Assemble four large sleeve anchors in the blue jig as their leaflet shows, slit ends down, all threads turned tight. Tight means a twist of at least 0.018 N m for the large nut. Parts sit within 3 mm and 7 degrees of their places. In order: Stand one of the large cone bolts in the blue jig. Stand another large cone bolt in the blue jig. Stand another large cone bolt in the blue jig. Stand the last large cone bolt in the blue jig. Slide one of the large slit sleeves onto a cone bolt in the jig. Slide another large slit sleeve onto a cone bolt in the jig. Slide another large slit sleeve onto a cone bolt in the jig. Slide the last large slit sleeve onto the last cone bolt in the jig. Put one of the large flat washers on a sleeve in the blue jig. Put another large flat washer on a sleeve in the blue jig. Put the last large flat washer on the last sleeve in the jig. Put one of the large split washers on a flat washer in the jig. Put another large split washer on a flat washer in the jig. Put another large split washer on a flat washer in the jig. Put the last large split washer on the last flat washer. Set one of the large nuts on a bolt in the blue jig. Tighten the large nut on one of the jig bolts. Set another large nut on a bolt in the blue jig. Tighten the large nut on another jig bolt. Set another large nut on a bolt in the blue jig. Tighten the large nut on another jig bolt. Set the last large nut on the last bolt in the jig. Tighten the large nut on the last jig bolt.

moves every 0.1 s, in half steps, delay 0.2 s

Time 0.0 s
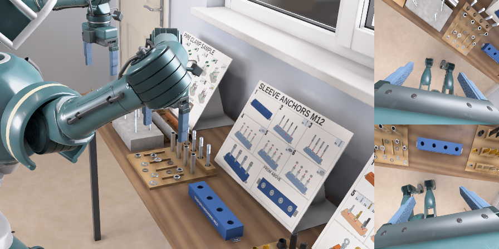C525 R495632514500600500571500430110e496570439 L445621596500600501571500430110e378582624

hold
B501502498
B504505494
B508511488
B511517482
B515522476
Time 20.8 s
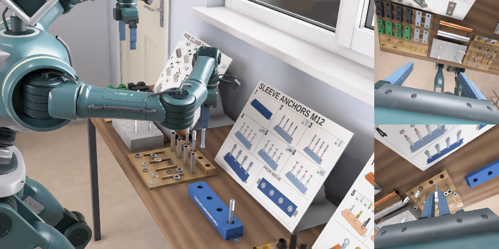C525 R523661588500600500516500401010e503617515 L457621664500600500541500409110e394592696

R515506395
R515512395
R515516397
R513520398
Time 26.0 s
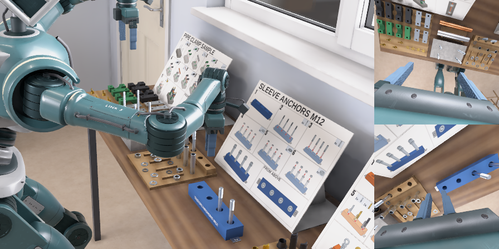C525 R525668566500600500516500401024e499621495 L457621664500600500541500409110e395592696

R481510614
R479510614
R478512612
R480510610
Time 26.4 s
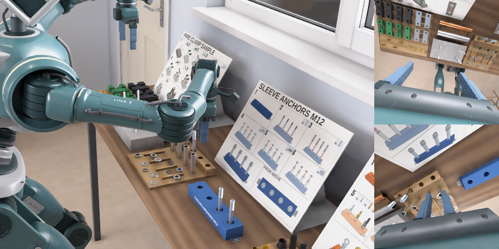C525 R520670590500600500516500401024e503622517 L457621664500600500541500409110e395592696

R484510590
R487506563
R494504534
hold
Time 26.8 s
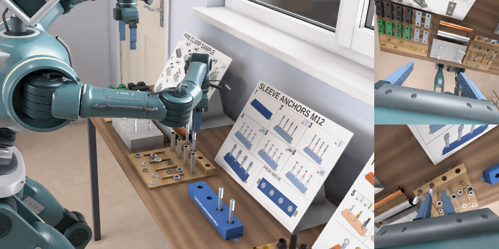C525 R516672609500600500516500401024e501623535 L457621664500600500541500409110e395592696

R501500504
R500500500500500500500
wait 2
R502514500
R502528500
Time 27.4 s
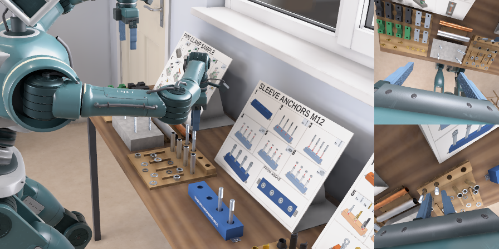C525 R515672610500600500516500401024e500623536 L457621664500600500541500409110e395592696

R500538500
R498534500
R500522498
R500508500
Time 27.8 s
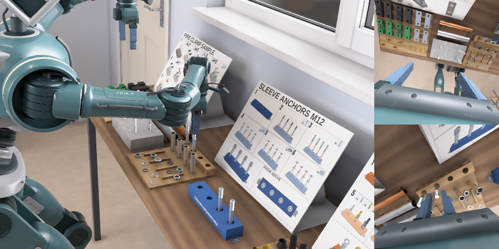C525 R516678610500600500516500401024e500626536 L457621664500600500541500409110e395592696

hold
hold
R500500500500500500476
hold
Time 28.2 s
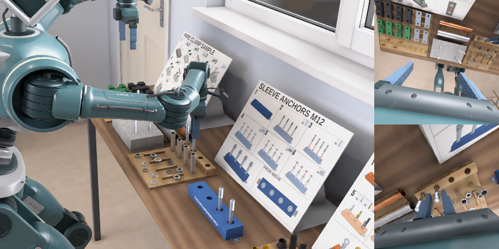C525 R516680610500600500516500401024e500626536 L457621664500600500541500409110e395592696

hold
hold
hold
hold
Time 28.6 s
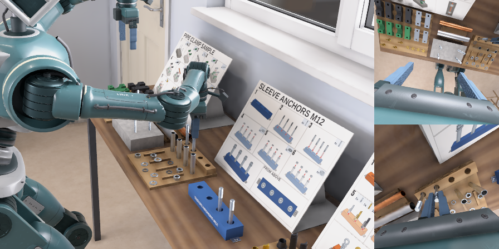C525 R516680610500600500516500401010e500626536 L457621664500600500541500409110e395592696

R500492500
R500480500
R500458500
R500434500
R503422485
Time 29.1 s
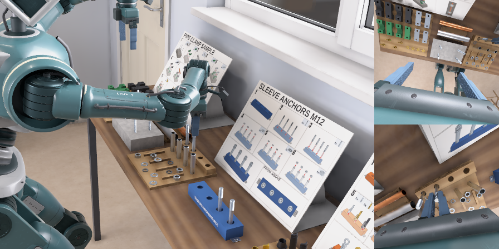C525 R515676610500600500516500401010e500624536 L457621664500600500541500409110e395592696

R505426460
R510442431
R514462410
R513482398
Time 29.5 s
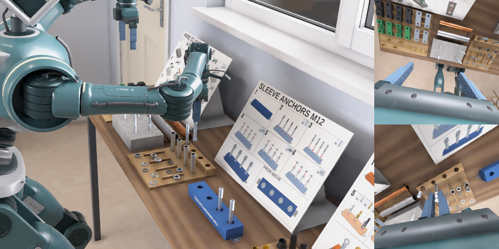C525 R517661603500600500516500401010e502617529 L457621664500600500541500409110e395592696

R513492396
R515502393
R515506393
R515512393
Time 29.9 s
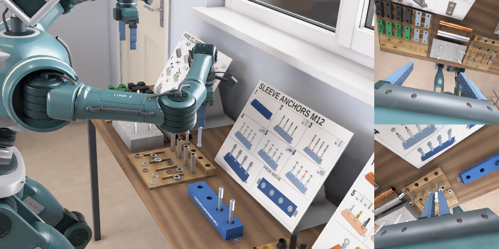C525 R520659581501600500516500401010e503617509 L457621664500600500541500409110e395592696

R515514393
R515518395
R513524398
R513530404
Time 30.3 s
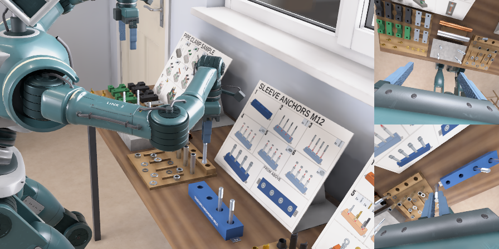C525 R524662559500600500516500401010e497619489 L457621664500600500541500409110e395592696

R512534412
R510534433
R505530460
R503520483
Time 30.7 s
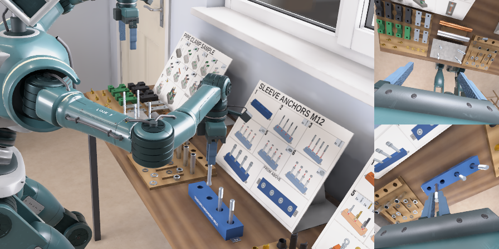C525 R526669541500600500516500401010e490620475 L457621664500600500541500409110e395592696

hold
R500502500
hold
hold
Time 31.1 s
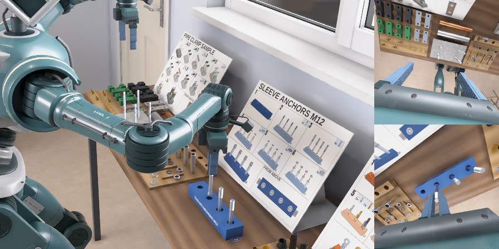C525 R527671539500600500516500401010e489621474 L457621664500600500541500409110e395592696

R500500500
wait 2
R500504500
R498510498
R498512498
R500510500
R500510500
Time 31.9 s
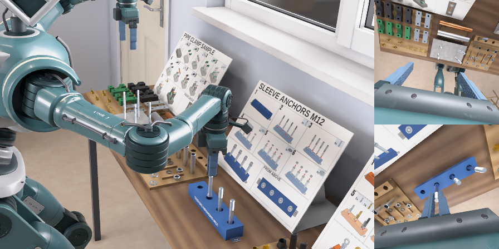C525 R526673539500600500516500401010e489621474 L457621664500600500541500409110e395592696

R500510500
hold
hold
hold
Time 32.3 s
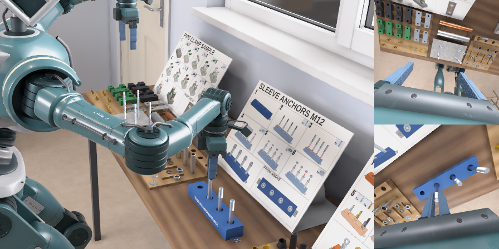C525 R527675539500600500516500401010e489622474 L457621664500600500541500409110e395592696

R500510500
R500520500
R500524500
R500520500
R500512500
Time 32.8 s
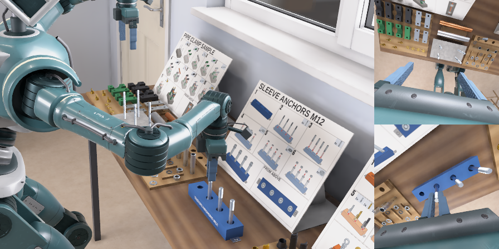C525 R527678539500600500516500401010e489623474 L457621664500600500541500409110e395592696

hold
hold
R500502500500500500514
hold
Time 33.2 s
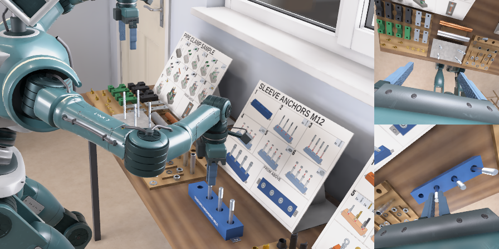C525 R527680539500600500516500401010e489623474 L457621664500600500541500409110e395592696

hold
hold
hold
hold
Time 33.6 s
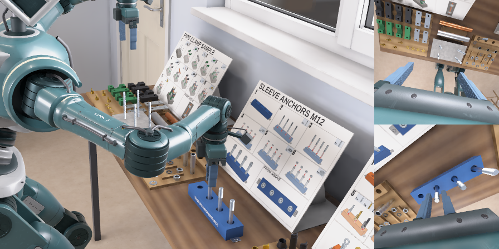C525 R527680539500600500516500401024e489624474 L457621664500600500541500409110e395592696

R500492500
R500478500
R500460502
R499444504
R495446525
R489464559e528490542
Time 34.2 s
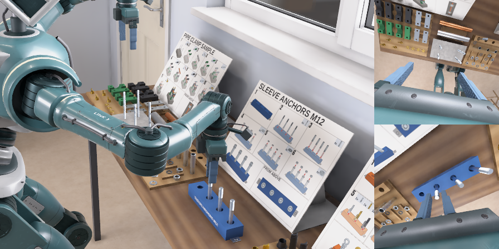C525 R527674539500600500516500401024e489621474 L457621664500600500541500409110e395592696

R484484590e538494562
R483494605
R480500610
R481504614
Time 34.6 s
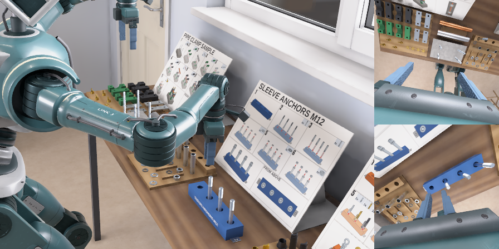C525 R524667553500600500516500401024e496620485 L457621664500600500541500409110e395592696

R481506614
R481506614
R480508612
R478510612
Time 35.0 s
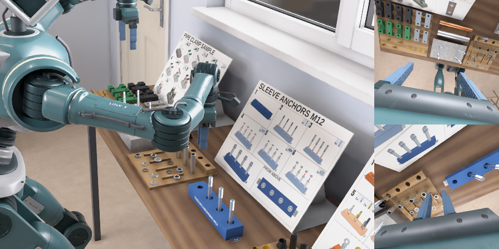C525 R519668576500600500516500401024e502622506 L457621664500600500541500409110e395592696

R478510612
R480510612
R482510609
R481510605
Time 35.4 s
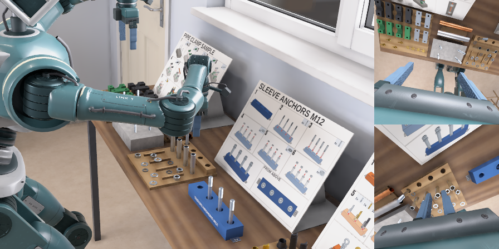C525 R514670599499600500516500401024e502622528 L457621664500600500541500409110e395592696

R484508586
R489506561
R496504533
hold
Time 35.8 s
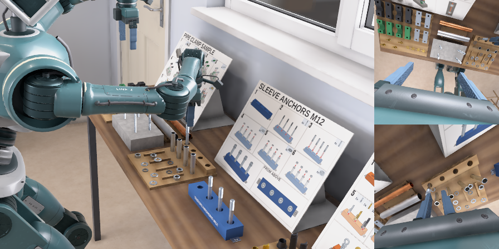C525 R510672619499600500516500401024e497622546 L457621664500600500541500409110e395592696

R500500502
hold
hold
hold
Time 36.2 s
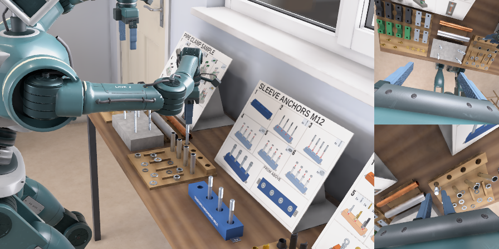C525 R510672622500600500516500401024e497622548 L457621664500600500541500409110e395592696

R500514500
R500530500
R500538500
R500534500
R500522500
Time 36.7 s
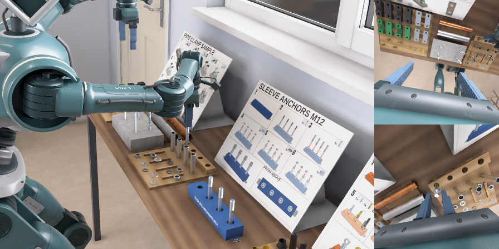C525 R510677622500600500516500401024e496624548 L457621664500600500541500409110e395592696

R500508500
hold
hold
R500500500500500500476
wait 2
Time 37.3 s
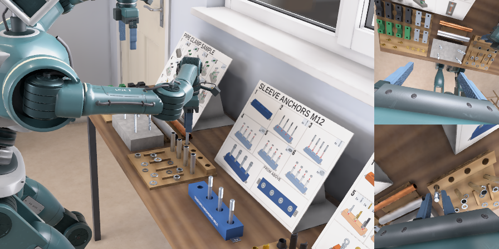C525 R510680622500600500516500401024e496625548 L457621664500600500541500409110e395592696

hold
hold
hold
R500492500
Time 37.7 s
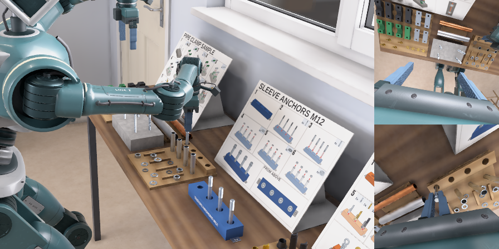C525 R510680622500600500516500401010e496625548 L457621664500600500541500409110e395592696

R500480500
R500460500
R500436500
R502424487
R505424460
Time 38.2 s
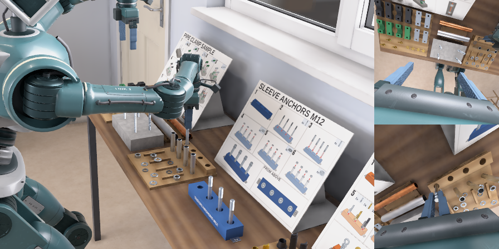C525 R510674622500600500516500401010e497622548 L457621664500600500541500409110e395592696

R510442431
R512458410
R513476398
R513486394
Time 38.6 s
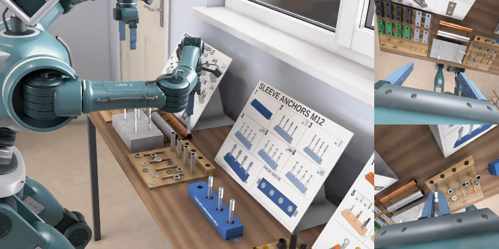C525 R511660612500600500516500401010e501616535 L457621664500600500541500409110e395592696

R514494392
R515500393
R515506393
R513510394
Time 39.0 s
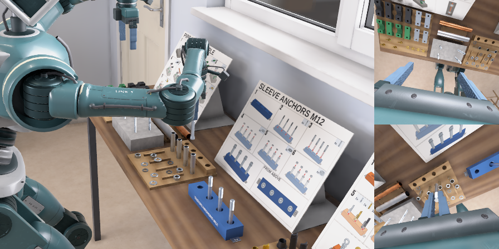C525 R515657590500600500516500401010e503617514 L457621664500600500541500409110e395592696

R513518394
R513526396
R513536404
R511546419
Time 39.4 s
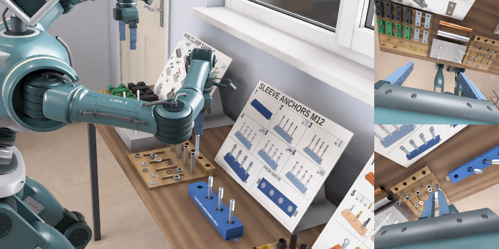C525 R518660568500600500516500401010e499619493 L457621664500600500541500409110e395592696

R508546444
R504538469
R502524487
R500510498
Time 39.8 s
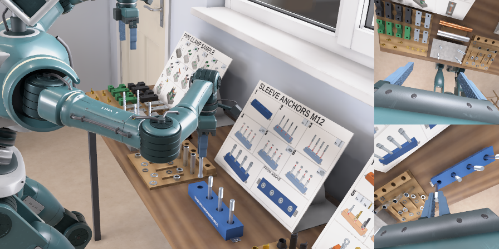C525 R520669553500600500516500401010e494622482 L457621664500600500541500409110e395592696

hold
hold
R500500500
hold
hold
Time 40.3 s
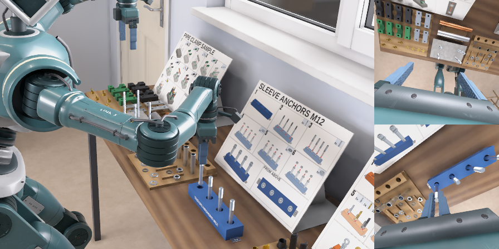C525 R520671553500600500516500401010e494622482 L457621664500600500541500409110e395592696

hold
R500504500
R500510500
R500512500
R500510500
R500510500
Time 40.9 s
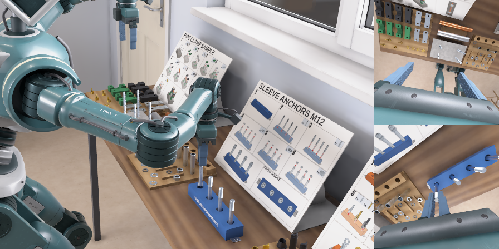C525 R520673553500600500516500401010e494623482 L457621664500600500541500409110e395592696

R500510500
hold
hold
hold
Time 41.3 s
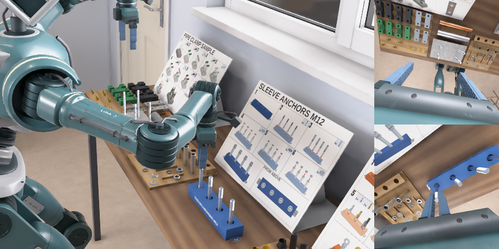C525 R520675553500600500516500401010e494623482 L457621664500600500541500409110e395592696

R498510500
R498520500
R500524498
R502520500
R500512500
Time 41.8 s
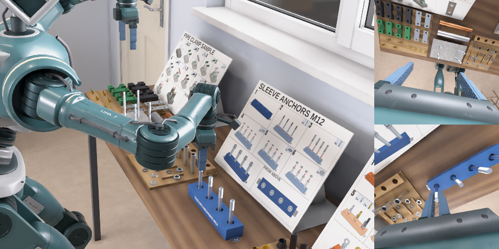C525 R520678553500600500516500401010e493624482 L457621664500600500541500409110e395592696

hold
hold
R500502500500500502514
hold
